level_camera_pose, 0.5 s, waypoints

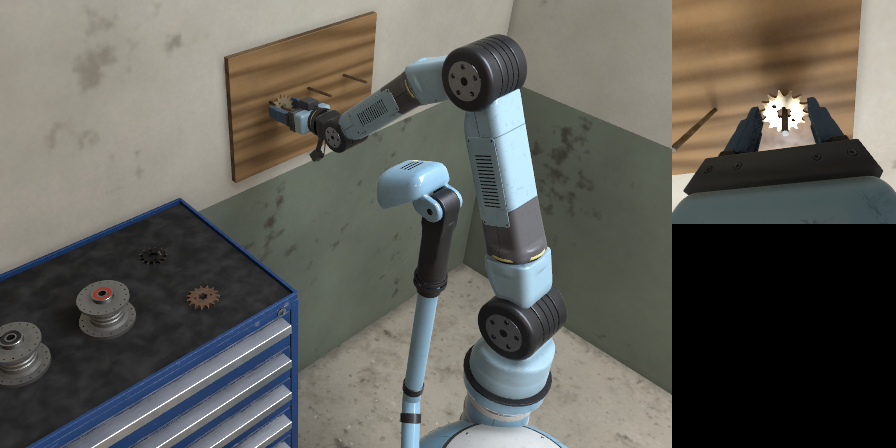R -99 813 1554, -67 13 73, -73 0 -68, 63. Camera 1011, 2 60 80, 100 -4 0
R475703638433513573427500432063

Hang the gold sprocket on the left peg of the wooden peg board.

R472705641433513573427500432054
